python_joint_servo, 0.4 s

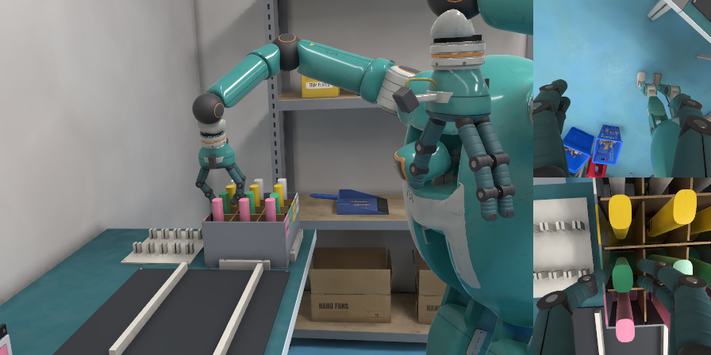R joints 115 78 -116 96 104 -79 -117, 451 -402 142, -14 -21 -97, -87 50 2, 38, tips 0 -28 145, 12 28 147, -12 27 146. L joints 91 99 -52 115 -66 104 -47, 359 357 316, 0 0 -100, 0 -100 0, 126, tips 0 75 145, 12 -74 147, -12 -74 147. Torso joints 467. Base. Camera 785 900 497, -32 -92 -23, -94 34 -5
right.servo_j([2.010, 1.369, -2.028, 1.684, 1.810, -1.382, -2.039])
right.gripper.move(0.038)
right.move_thumb(0.000, -0.028, 0.145)
right.move_index(0.012, 0.028, 0.147)
right.move_middle(-0.012, 0.027, 0.146)
left.servo_j([1.583, 1.735, -0.907, 2.011, -1.145, 1.812, -0.819])
left.gripper.move(0.126)
left.move_thumb(0.000, 0.075, 0.145)
left.move_index(0.012, -0.074, 0.147)
left.move_middle(-0.012, -0.074, 0.147)
torso.move(0.467)
base.move(0.000, 0.000, 0.000)

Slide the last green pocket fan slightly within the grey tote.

right.servo_j([2.034, 1.366, -2.049, 1.679, 1.826, -1.388, -2.048])
left.servo_j([1.577, 1.732, -0.912, 2.010, -1.148, 1.808, -0.821])
torso.move(0.468)
